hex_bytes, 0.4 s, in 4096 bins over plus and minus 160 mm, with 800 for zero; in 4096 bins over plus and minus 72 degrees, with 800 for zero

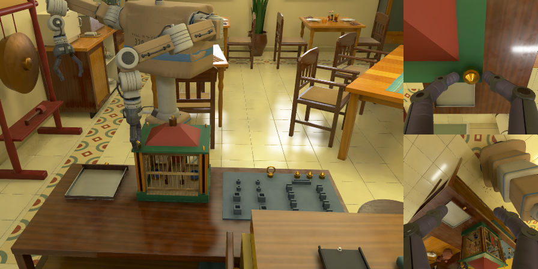R -613 495 1532, 17 97 -18, 73 0 68, 69, tips 0 -43 146, 0 42 147. L -240 604 1080, 0 100 0, -2 0 -100, 34, tips 0 25 146, 0 -25 147. Base. Camera 854, 0 47 88, 100 1 0

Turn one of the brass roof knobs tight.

8008008008008008007358008008008008008008028087FA7FC8012B1BB3800800800800800800800800800
